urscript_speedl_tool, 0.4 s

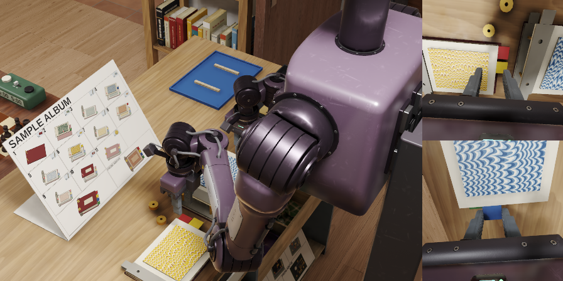R 91 1141 1274, 0 100 0, -83 0 56, 31. L -73 1106 1040, 0 100 0, 56 0 83, 35. Base. Camera 1204, 0 65 76, 100 0 0

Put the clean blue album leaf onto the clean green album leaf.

speedl(in_tool([0.009, 0.001, 0.008, 0.00, 0.00, 0.00]), a=5) # right
rq_move(255) # right
speedl(in_tool([0.000, 0.000, 0.000, 0.00, 0.00, 0.00]), a=5) # left
rq_move(174) # left
set_base([0.000, 0.000, 0.000])
